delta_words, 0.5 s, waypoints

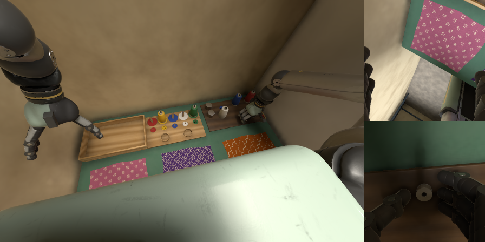R 415 664 405, -1 100 1, -98 -1 -21, 33, tips 0 -27 145, 23 25 146, 0 24 147, -23 25 146. L -336 343 130, -22 91 -36, 82 37 43, 126, tips 0 76 145, 23 -74 147, 0 -74 147, -23 -74 147. Base. Head -12 60. Camera 1491, 0 87 50, 100 0 0

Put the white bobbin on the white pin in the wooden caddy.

R down 2 close 19t500510500i500490500m500489500r500491500 L right 0 B500500500
